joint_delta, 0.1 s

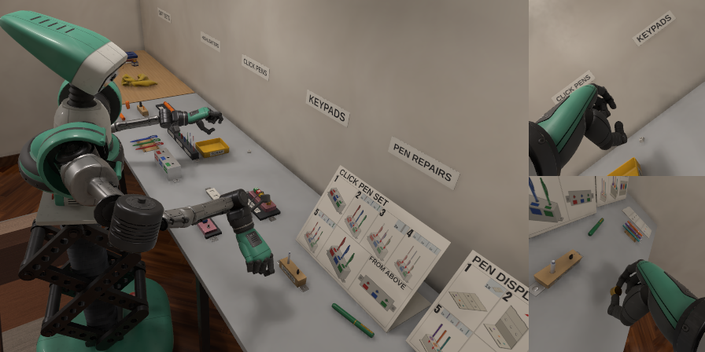R joints 110 70 -123 113 -130 84 -62, 485 -392 84, 1 0 -100, 39 -92 0, 7, tips 18 31 107, 18 61 108, 7 45 63, -10 42 56, -22 41 51. L joints -21 40 19 126 10 -18 34, 520 362 171, 75 0 -66, -66 1 -75, 16, tips 17 -25 106, 17 -68 108, 7 -44 74, -10 -40 66, -21 -39 59. Torso joints 247. Base. Camera 223 -1138 919, 27 79 -54, 95 -29 6

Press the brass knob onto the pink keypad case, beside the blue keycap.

R491472513574497533536493t500504498i501493497m500500500r500500500l501500500 L499500501501500500500499t500500500i500500500m500500500r500500500l499500499 B500500500
